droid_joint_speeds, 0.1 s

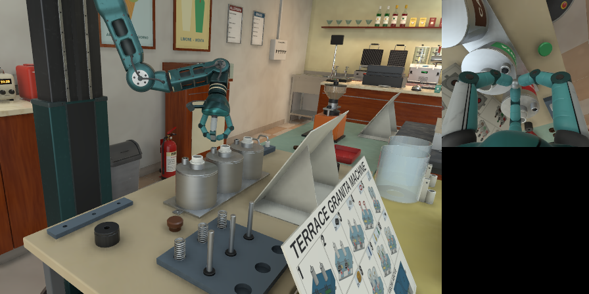R joints -41 13 91 -42 -111 -88, 392 182 950, 0 0 -100, -44 90 0, 13, tips 0 -15 135, 13 7 135, -12 7 135. Torso joints 839. Base. Camera 949 -687 1246, -50 82 -29, 84 53 5

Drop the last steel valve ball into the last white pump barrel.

[-0.19, 0.68, -0.90, 0.09, 0.16, 0.22, 1.00, 0.000, 0.000, 0.000, 0.000, 0.000, 0.000, 0.000, 0.000, 0.000, 0.000, 0.000, 0.000, 0.00]
